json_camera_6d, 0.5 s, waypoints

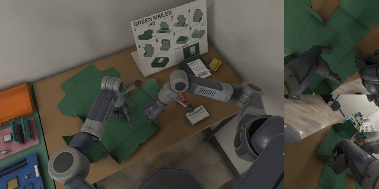R 49 108 862, -6 40 91, -77 57 -30, 0, tips 17 38 106, 19 51 108, 7 44 67, -10 40 59, -21 39 53. L -62 125 869, 34 89 30, 31 20 -93, 96, tips 15 12 123, 24 -109 123, 6 -108 125, -10 -40 66, -22 -40 59. Base. Camera 883, -1 -47 -88
{"right": {"position": [0.049, 0.108, 0.862], "rotation": [0.639, 0.719, -0.273, -0.767, 0.567, -0.301], "gripper": 0.000, "thumb": [0.017, 0.038, 0.106], "index": [0.019, 0.051, 0.108], "middle": [0.007, 0.044, 0.067], "ring": [-0.010, 0.040, 0.059], "little": [-0.021, 0.039, 0.053]}, "left": {"position": [-0.062, 0.125, 0.869], "rotation": [0.888, -0.407, 0.215, 0.314, 0.195, -0.929], "gripper": 0.096, "thumb": [0.015, 0.012, 0.123], "index": [0.024, -0.109, 0.123], "middle": [0.006, -0.108, 0.125], "ring": [-0.010, -0.040, 0.066], "little": [-0.022, -0.040, 0.059]}, "base": [0.000, 0.000, 0.000]}

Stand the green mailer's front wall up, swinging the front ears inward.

{"right": {"position": [0.013, 0.073, 0.891], "rotation": [0.640, 0.667, -0.381, -0.768, 0.566, -0.299], "gripper": 0.000, "thumb": [0.021, 0.060, 0.089], "index": [0.024, 0.030, 0.089], "middle": [0.007, 0.044, 0.063], "ring": [-0.010, 0.041, 0.057], "little": [-0.021, 0.041, 0.051]}, "left": {"position": [-0.062, 0.132, 0.874], "rotation": [0.888, -0.406, 0.216, 0.306, 0.171, -0.937], "gripper": 0.096, "thumb": [0.016, 0.012, 0.123], "index": [0.026, -0.115, 0.120], "middle": [0.005, -0.118, 0.123], "ring": [-0.010, -0.040, 0.066], "little": [-0.021, -0.040, 0.059]}, "base": [0.000, 0.000, 0.000]}
